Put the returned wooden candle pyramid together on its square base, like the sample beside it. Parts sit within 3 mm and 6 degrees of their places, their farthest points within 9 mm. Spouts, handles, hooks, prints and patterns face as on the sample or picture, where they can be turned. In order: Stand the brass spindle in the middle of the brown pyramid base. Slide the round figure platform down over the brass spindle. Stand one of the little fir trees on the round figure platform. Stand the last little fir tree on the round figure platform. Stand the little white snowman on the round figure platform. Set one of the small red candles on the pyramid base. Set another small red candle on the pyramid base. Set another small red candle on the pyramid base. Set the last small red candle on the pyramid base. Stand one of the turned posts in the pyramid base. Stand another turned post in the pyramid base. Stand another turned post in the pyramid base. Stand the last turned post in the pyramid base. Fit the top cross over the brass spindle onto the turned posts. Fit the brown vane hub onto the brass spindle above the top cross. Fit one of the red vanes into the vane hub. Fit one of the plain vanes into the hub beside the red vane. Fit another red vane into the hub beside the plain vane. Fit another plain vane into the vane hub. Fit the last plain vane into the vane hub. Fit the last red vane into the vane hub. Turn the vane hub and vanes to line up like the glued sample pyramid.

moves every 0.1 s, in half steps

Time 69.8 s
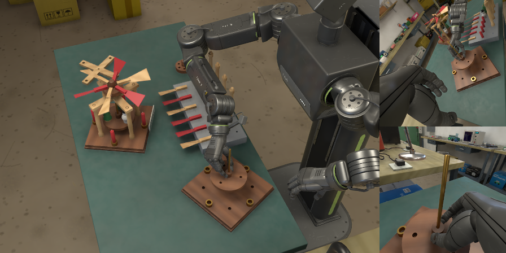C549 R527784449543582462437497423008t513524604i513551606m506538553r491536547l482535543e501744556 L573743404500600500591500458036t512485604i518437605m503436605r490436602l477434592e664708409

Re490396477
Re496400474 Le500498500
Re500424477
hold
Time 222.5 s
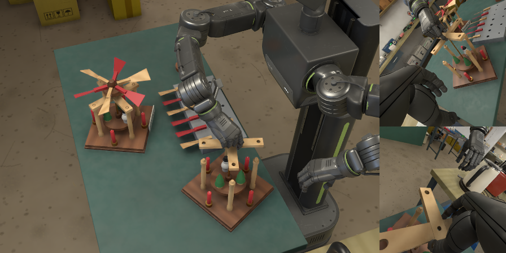C549 R528750450512599512572499431024t512513604i512563605m505537553r491536547l482535543e502714533 L580744411500600500596500473036t512485604i518437605m503436605r490436602l477434592e665709438

R501502502500500500500
hold
R501498502
R501500502
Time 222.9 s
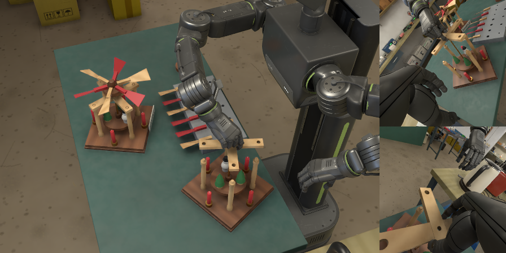C549 R528751450512598512573499431024t512513604i512563605m505537553r491536547l482535543e502715533 L580744411500600500596500473036t512485604i518437605m503436605r490436602l477434592e666709438

R501504502500502500500
R501510504
hold
R501504504500502500500
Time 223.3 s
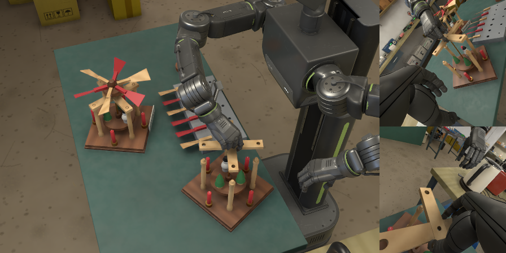C549 R528752450513598512572499431024t512513604i512563605m505537553r491536547l482535543e502716533 L580744411500600500596500473036t512485604i518437605m503436605r490436602l477434592e665709438

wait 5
R501498504
hold
hold
hold
